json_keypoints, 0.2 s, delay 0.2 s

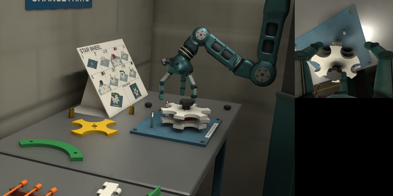R 303 215 106, 0 0 -100, -34 -94 0, 121, tips 0 -68 153, 59 34 153, -61 35 152. Base. Camera -835 1118 485, 80 -54 -26, -54 -84 5
{"arm": {"points": [302.9, 214.9, 226.2, 326.9, 280.9, 106.1, 278.8, 148.6, 106.3], "thumb": [0.0, -68.2, 152.5], "index": [58.8, 33.9, 152.8], "middle": [-60.6, 35.0, 152.1]}, "base": [0.0, 0.0, 0.000]}

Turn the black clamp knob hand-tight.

{"arm": {"points": [275.5, 230.8, 225.7, 300.0, 297.6, 105.6, 250.6, 163.8, 105.7], "thumb": [0.0, -68.4, 152.5], "index": [58.1, 33.9, 152.4], "middle": [-62.6, 36.0, 152.1]}, "base": [-0.1, 0.0, 0.000]}
